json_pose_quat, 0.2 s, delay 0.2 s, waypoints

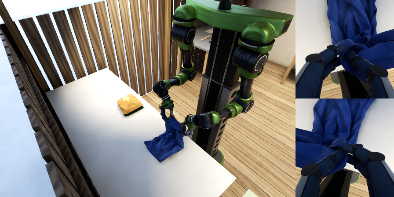R 344 -78 166, 25 23 -94, 28 -95 -15, 0, tips 0 -7 146, 12 4 147, -12 6 147. L 344 81 166, 25 -23 -94, -30 -94 15, 0, tips 0 7 146, 12 -5 148, -12 -5 147. Base. Camera 941 552 1134, -43 -61 -66, -79 62 -5
{"right": {"position": [0.344, -0.078, 0.166], "rotation": [0.097, -0.976, -0.131, -0.144], "gripper": 0.000, "thumb": [0.000, -0.007, 0.146], "index": [0.012, 0.004, 0.147], "middle": [-0.012, 0.006, 0.147]}, "left": {"position": [0.344, 0.081, 0.166], "rotation": [0.098, 0.976, -0.137, 0.140], "gripper": 0.000, "thumb": [0.000, 0.007, 0.146], "index": [0.012, -0.005, 0.148], "middle": [-0.012, -0.005, 0.147]}, "base": [0.000, 0.000, 0.000]}

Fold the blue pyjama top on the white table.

{"right": {"position": [0.340, -0.078, 0.168], "rotation": [0.097, -0.976, -0.132, -0.145], "thumb": [0.000, 0.018, 0.131], "index": [0.012, -0.017, 0.136], "middle": [-0.012, -0.016, 0.136]}, "left": {"position": [0.342, 0.081, 0.167], "rotation": [0.098, 0.976, -0.138, 0.141], "thumb": [0.000, -0.019, 0.130], "index": [0.012, 0.019, 0.135], "middle": [-0.012, 0.015, 0.136]}, "base": [0.029, 0.000, 0.000]}
